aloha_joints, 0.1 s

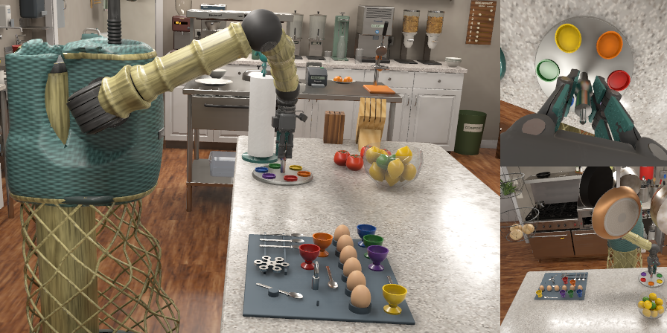R joints 119 -4 63 98 -61 -60 69, 576 276 94, -1 1 -100, 32 -95 -1, 25. Torso joints 686. Base. Camera 750 -1898 665, -13 95 -28, 99 15 4
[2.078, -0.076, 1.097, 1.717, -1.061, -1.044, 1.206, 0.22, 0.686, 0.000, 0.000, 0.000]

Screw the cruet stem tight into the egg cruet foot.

[2.144, -0.114, 1.031, 1.716, -0.970, -0.979, 1.636, 0.00, 0.686, 0.000, 0.000, 0.000]
